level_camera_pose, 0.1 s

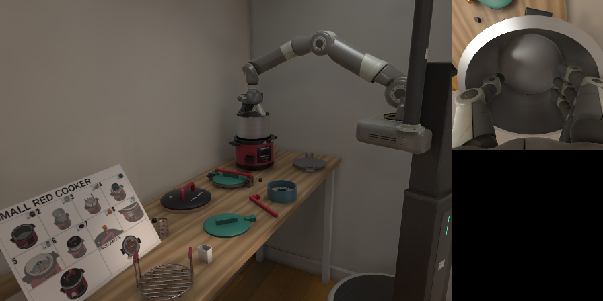R 132 362 1757, 1 100 -1, -56 1 83, 101, tips 0 -60 178, 30 63 178, 0 64 178, -30 64 178. Base. Camera 607, -1 28 96, 100 5 0
R533590689501600499444501583101t500500500i500500500m500500500r500500500 B500500500

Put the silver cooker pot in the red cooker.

R533595689500600500444500583138t500463488i500537486r500534488
